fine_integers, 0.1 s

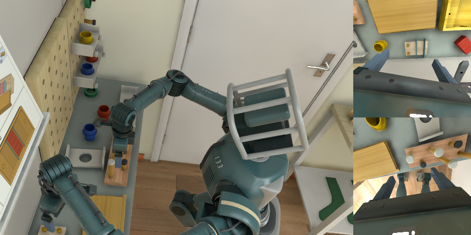R 452 44 193, 0 -1 -100, 28 -96 1, 92. L 511 328 243, 0 0 -100, 0 100 0, 110. Base. Camera 228 693 1133, 6 -69 -72, -94 -28 18
45237,4418,19279,31034,4442,-45,9156,51087,32833,24302,0,-31415,7,11000,0,0,0

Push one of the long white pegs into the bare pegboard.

46696,4769,17279,31049,4425,-15,5156,51080,32832,24302,0,-31415,8,11000,-13,3,0
